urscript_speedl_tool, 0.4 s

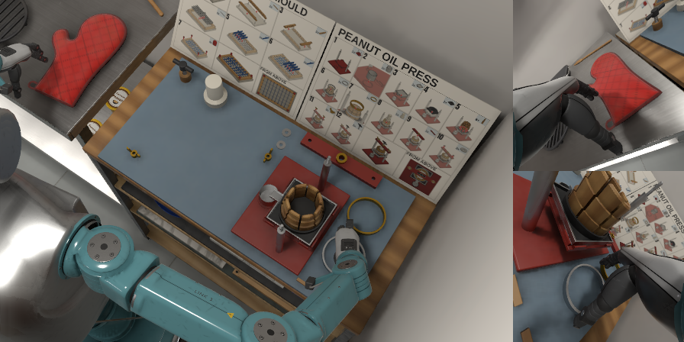R 199 1336 340, 12 99 -2, 8 1 100, 96, tips 15 -15 122, 22 112 122, 4 117 124. L -585 1265 787, 0 100 0, -42 0 -91, 96, tips 15 12 123, 21 -106 124, 4 -106 125. Base. Camera 1387, -1 92 38, 100 1 0

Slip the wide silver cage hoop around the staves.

speedl(in_tool([0.006, -0.001, 0.049, 0.02, 0.00, -0.02]), a=5) # right
rq_move(0) # right
set_thumb([0.000, 0.000, 0.000]) # right
set_index([0.000, 0.000, 0.000]) # right
set_middle([0.000, 0.000, 0.000]) # right
speedl(in_tool([0.000, 0.000, 0.000, 0.00, 0.00, 0.00]), a=5) # left
rq_move(0) # left
set_thumb([0.000, 0.000, 0.000]) # left
set_index([0.000, 0.000, 0.000]) # left
set_middle([0.000, 0.000, 0.000]) # left
set_base([0.000, 0.000, 0.000])
